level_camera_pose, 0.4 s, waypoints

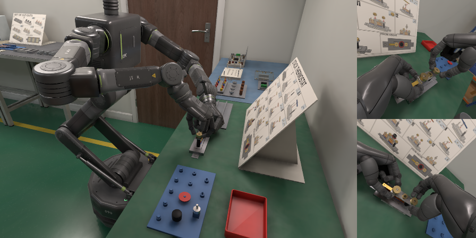R 75 421 644, -1 100 0, 96 1 -27, 20, tips 16 28 124, 24 61 125, 6 65 125, -9 40 63, -21 39 56. L 98 457 699, -55 47 -69, -78 0 62, 5, tips 15 -32 124, 16 -61 125, 7 -44 65, -10 -42 57, -21 -41 52. Base. Camera 491, 1 50 87, 100 -1 0
R519605411499600500596501473020t500500500i500500500m500500500r500500500l500500500 L524614425445547431422500562005t500500500i500500500m500500500r500500500l500500500 B500500500

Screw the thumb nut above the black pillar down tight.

R519606410500600500597500523011t499504500i500496500m500496500r499500503l500500503 L525614425445547431422500562000t501491498i501505498
